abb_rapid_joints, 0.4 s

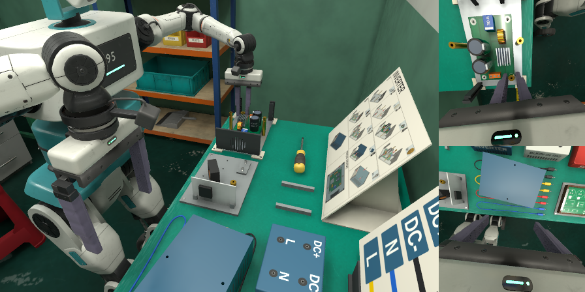R joints 122 65 -102 122 -70 97 -123, 356 -277 208, 0 0 -100, 0 -100 0, 128. L joints 34 89 -44 117 -95 82 -55, 343 430 38, 0 0 -100, -99 -13 0, 23. Torso joints 323. Base. Camera 647 -531 579, -32 76 -57, 93 37 -3
T_ROB_R: MoveAbsJ [121.6,65.3,-102.0,122.1,-70.0,97.3,-123.3], vmax, fine, tool0;
T_ROB_R: g_MoveTo 128.0;
T_ROB_L: MoveAbsJ [34.2,89.3,-43.7,117.0,-94.6,81.8,-54.7], vmax, fine, tool0;
T_ROB_L: g_MoveTo 22.6;
Set_torso [323.5];
Set_base [0.0,0.0,0.0];

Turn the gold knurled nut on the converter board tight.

T_ROB_L: MoveAbsJ [33.5,88.8,-42.9,116.7,-94.9,82.4,-4.8], vmax, fine, tool0;
